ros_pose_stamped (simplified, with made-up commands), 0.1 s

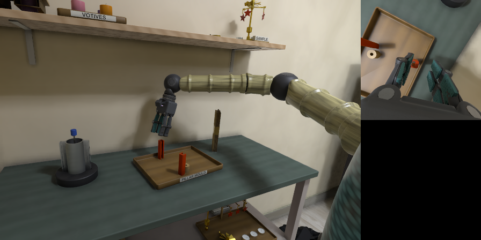R 868 -253 142, 3 30 -95, 99 -10 0, 45. Base. Camera 205 369 453, 63 -73 -27, -74 -67 5
pose: {position: {x: 0.8678, y: -0.2527, z: 0.1425}, orientation: {x: -0.733, y: -0.663, z: -0.114, w: 0.100}}
gripper: {position: 0.0451}
base: {forward: 0.0000, left: 0.0000, turn_left: 0.000}

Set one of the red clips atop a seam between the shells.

pose: {position: {x: 0.8577, y: -0.2681, z: 0.1379}, orientation: {x: -0.710, y: -0.689, z: -0.106, w: 0.104}}
base: {forward: 0.0002, left: 0.0000, turn_left: 0.000}
